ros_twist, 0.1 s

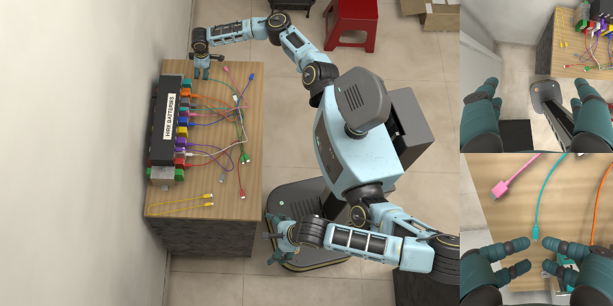R 409 -587 854, 0 0 -100, 34 94 0, 14, tips 19 -15 109, 19 15 109, -19 16 109, -19 -15 109. L 344 227 1154, 29 -21 -93, -21 -97 15, 112, tips 19 66 131, 19 -66 131, -19 -66 131, -19 66 131. Base. Camera 522 477 2435, -8 -39 -92, -97 22 -1

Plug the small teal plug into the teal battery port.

right_twist: {linear: {x: -0.040, y: 0.016, z: -0.061}, angular: {x: 0.00, y: 0.01, z: -0.08}}
right_gripper: {position: 0.015}
right_thumb: {thumb_x: 0.000, thumb_y: 0.000, thumb_z: 0.000}
right_index: {index_x: 0.000, index_y: 0.000, index_z: 0.000}
right_middle: {middle_x: 0.000, middle_y: 0.000, middle_z: 0.000}
right_ring: {ring_x: 0.000, ring_y: 0.000, ring_z: 0.000}
left_twist: {linear: {x: 0.000, y: 0.000, z: 0.000}, angular: {x: 0.00, y: 0.00, z: 0.00}}
left_gripper: {position: 0.112}
left_thumb: {thumb_x: 0.000, thumb_y: 0.000, thumb_z: 0.000}
left_index: {index_x: 0.000, index_y: 0.000, index_z: 0.000}
left_middle: {middle_x: 0.000, middle_y: 0.000, middle_z: 0.000}
left_ring: {ring_x: 0.000, ring_y: 0.000, ring_z: 0.000}
cmd_vel: {linear: {x: 0.000, y: 0.000}, angular: {z: 0.00}}
